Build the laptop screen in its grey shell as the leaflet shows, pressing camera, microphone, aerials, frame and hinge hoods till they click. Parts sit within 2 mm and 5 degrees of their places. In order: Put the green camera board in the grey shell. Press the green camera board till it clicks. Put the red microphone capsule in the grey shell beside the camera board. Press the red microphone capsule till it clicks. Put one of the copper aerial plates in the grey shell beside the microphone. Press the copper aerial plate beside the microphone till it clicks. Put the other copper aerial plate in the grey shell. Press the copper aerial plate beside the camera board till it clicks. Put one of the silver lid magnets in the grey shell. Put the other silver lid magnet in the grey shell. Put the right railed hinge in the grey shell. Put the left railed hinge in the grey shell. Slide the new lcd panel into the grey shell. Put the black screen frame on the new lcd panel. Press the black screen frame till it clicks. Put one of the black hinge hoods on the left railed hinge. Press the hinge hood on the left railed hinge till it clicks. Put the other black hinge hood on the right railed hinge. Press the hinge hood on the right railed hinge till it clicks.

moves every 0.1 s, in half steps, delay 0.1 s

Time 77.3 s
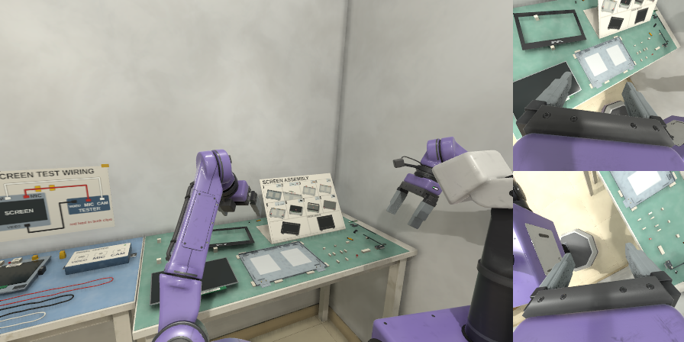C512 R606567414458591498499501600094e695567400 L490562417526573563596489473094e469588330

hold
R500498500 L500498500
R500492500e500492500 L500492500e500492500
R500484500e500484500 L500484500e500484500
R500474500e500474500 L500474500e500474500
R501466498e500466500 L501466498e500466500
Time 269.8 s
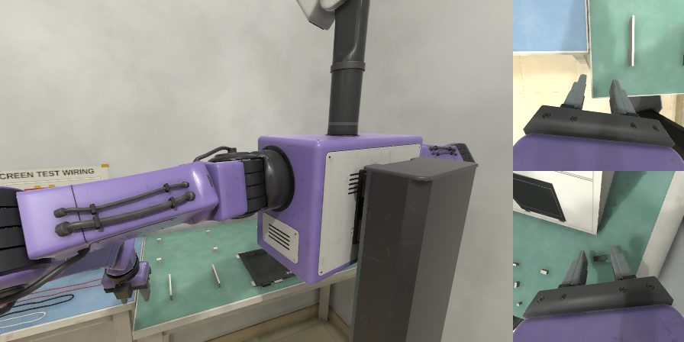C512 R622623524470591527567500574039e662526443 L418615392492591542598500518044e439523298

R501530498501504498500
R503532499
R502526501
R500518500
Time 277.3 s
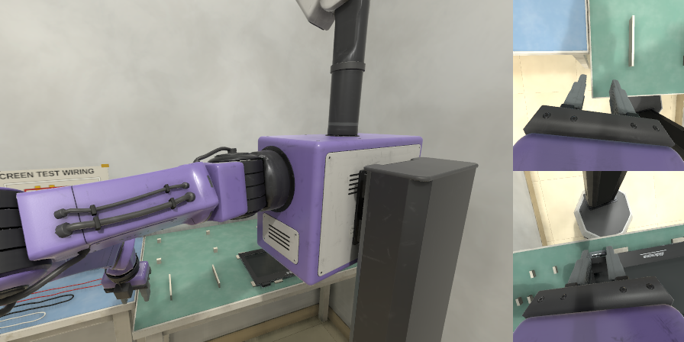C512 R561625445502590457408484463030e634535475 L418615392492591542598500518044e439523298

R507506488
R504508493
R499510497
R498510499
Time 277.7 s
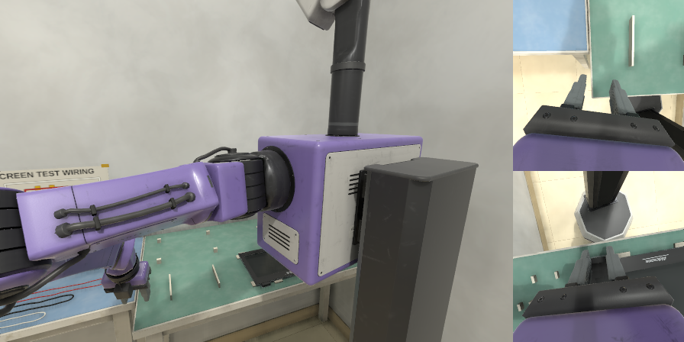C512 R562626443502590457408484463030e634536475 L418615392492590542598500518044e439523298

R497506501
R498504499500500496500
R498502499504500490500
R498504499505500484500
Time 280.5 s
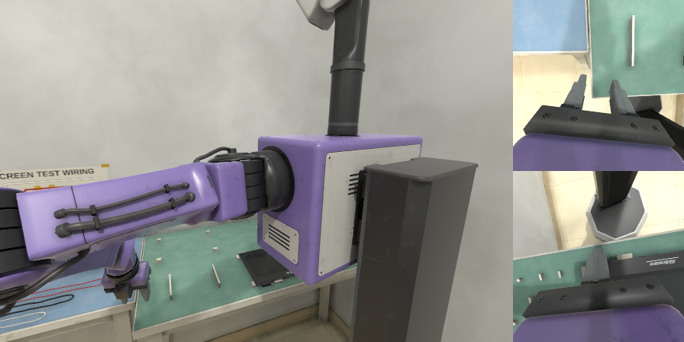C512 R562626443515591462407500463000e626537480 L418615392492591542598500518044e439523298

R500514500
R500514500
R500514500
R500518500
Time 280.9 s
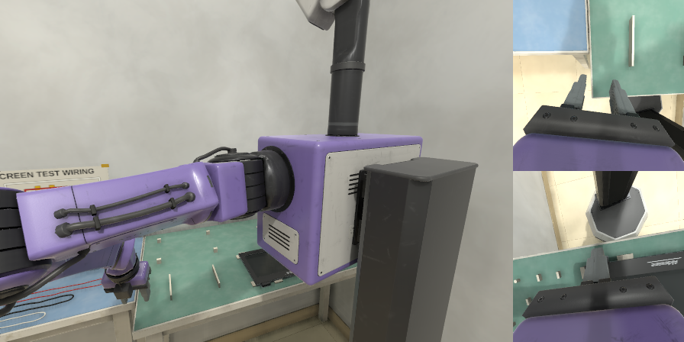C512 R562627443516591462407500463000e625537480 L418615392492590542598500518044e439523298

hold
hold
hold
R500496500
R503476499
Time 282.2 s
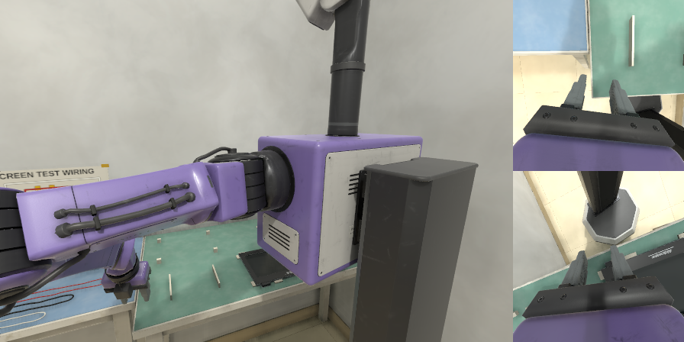C512 R569614438503591458400499491044e646530467 L418615392492590542598500518044e439523298

R513456544498542499500
R514460549498540499500
R516468541498532499500
R515478528498522499500
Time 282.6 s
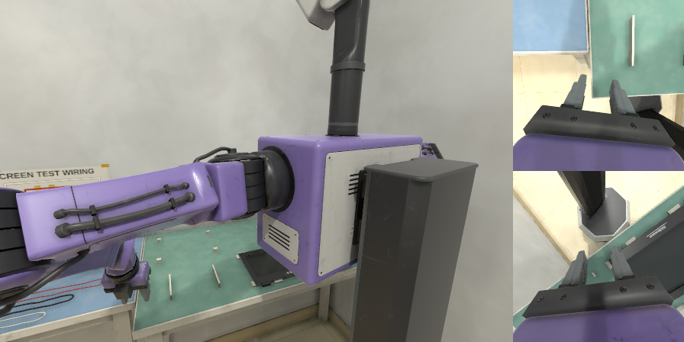C512 R572606445493591458401500516044e654527457 L418615392492590542598500518044e439523298

hold
R504496505500504500500
hold
hold
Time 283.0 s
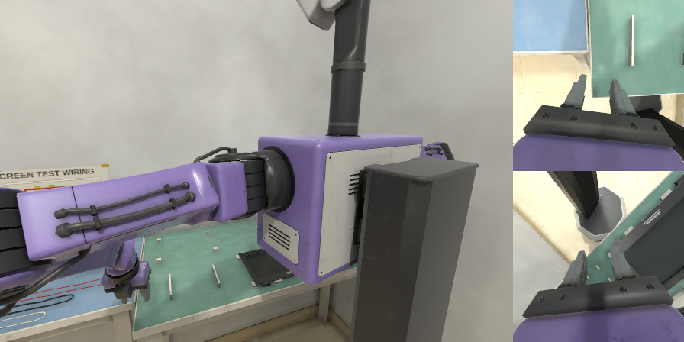C512 R573604448490590458403500523044e656526454 L418615392492590542598500518044e439523298

hold
hold
hold
hold
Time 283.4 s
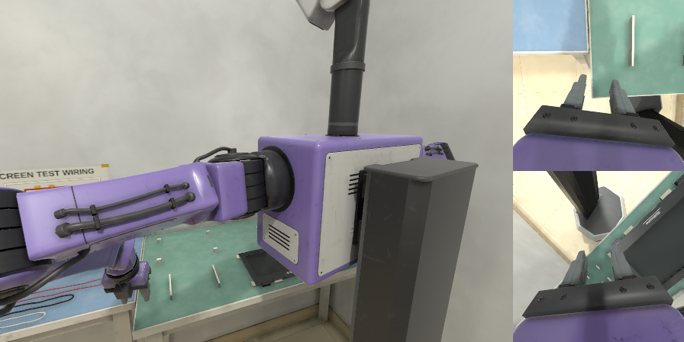C512 R573604448490591459403500523044e656526454 L418615392492590542598500518044e439523298

hold
hold
hold
hold
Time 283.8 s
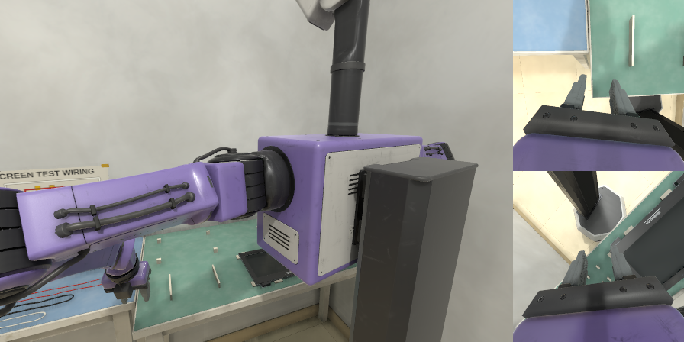C512 R573604448490591459403500523044e656526454 L418615392492591542598500518044e439523298

done
